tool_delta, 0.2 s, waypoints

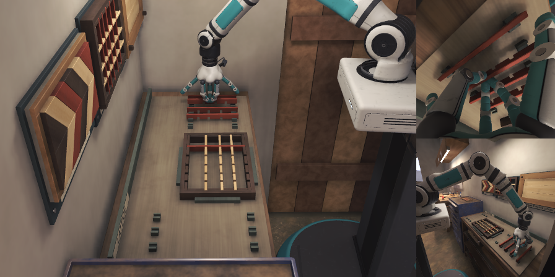R 2 823 1513, 0 100 0, 0 0 -100, 4, tips 0 -10 145, 109 -35 132, 6 8 146, -6 8 146, -110 -36 132. Base. Camera 881, 0 56 83, 100 1 0

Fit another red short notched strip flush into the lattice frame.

R500515472500500500512t500527478i494502505m485479481r515480482l506502505
